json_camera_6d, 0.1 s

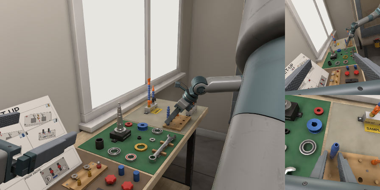R 141 134 1132, -49 69 53, 50 -28 82, 30. L -206 67 431, 25 -9 96, 94 26 -22, 128. Base. Camera 525, -1 -95 -31
{"right": {"position": [0.141, 0.134, 1.132], "rotation": [-0.716, -0.666, 0.209, 0.498, -0.279, 0.821], "gripper": 0.030}, "left": {"position": [-0.206, 0.067, 0.431], "rotation": [0.235, -0.960, -0.152, 0.939, 0.264, -0.220], "gripper": 0.128}, "base": [0.000, 0.000, 0.000]}

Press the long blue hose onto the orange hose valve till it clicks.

{"right": {"position": [0.137, 0.140, 1.136], "rotation": [-0.714, -0.667, 0.215, 0.506, -0.278, 0.817], "gripper": 0.030}, "left": {"position": [-0.205, 0.067, 0.430], "rotation": [0.237, -0.959, -0.153, 0.938, 0.267, -0.220], "gripper": 0.128}, "base": [0.000, 0.000, 0.000]}
